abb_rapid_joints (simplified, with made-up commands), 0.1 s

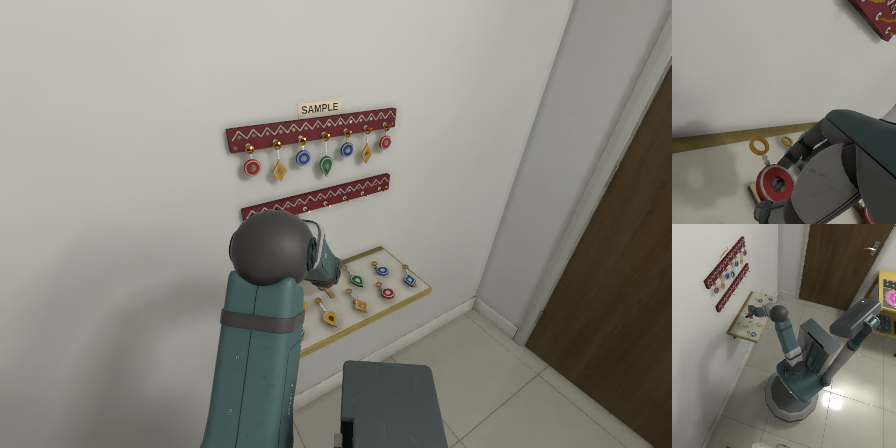R joints 96 30 110 -8 20, 25 -612 869, 18 -23 -95, -36 -92 16, 23, tips 15 20 124, 15 73 126, 6 44 67. Torso joints 537. Base. Head -86 32. Camera -54 83 1511, 6 -85 -53, -100 -7 0
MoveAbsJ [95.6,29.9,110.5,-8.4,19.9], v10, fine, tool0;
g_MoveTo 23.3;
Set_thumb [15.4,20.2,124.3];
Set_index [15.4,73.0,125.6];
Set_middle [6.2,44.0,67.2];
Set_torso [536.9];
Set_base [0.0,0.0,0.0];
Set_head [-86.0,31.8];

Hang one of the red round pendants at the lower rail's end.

MoveAbsJ [93.8,24.2,120.4,-24.9,27.2], v800, fine, tool0;
g_MoveTo 8.7;
Set_thumb [16.3,33.9,121.6];
Set_index [17.0,58.2,122.6];
Set_middle [6.2,44.0,64.2];
Set_head [-85.9,31.8];
